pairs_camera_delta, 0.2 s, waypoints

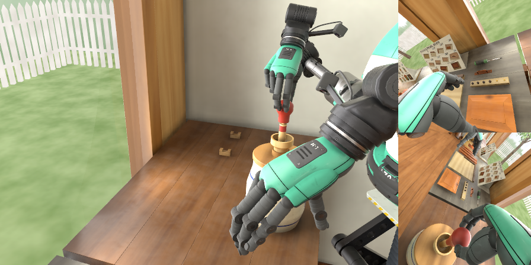R 216 -73 869, 2 90 43, -51 38 -77, 33, tips 15 23 124, 23 71 125, 6 72 125, -10 43 56, -22 41 51. L 110 127 469, 1 91 43, 98 -8 16, 96, tips 15 12 123, 21 -106 124, 4 -106 125, -13 -107 122, -28 -104 102. Base. Camera 652, -1 -91 -42

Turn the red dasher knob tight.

R: position x=-1 y=+5 z=+1 rotation rx=+0.7 ry=+25.6 rz=+12.5 grip=-15 thumb thumb_x=+4 thumb_y=+33 thumb_z=-11 index index_x=-2 index_y=-16 index_z=-4 middle middle_x=+0 middle_y=-16 middle_z=-5 ring ring_x=+0 ring_y=+1 ring_z=+0 little little_x=+0 little_y=+0 little_z=+0 | L: position x=-1 y=+0 z=+0 | base forward=+0 left=+0 turn_left=+0.0
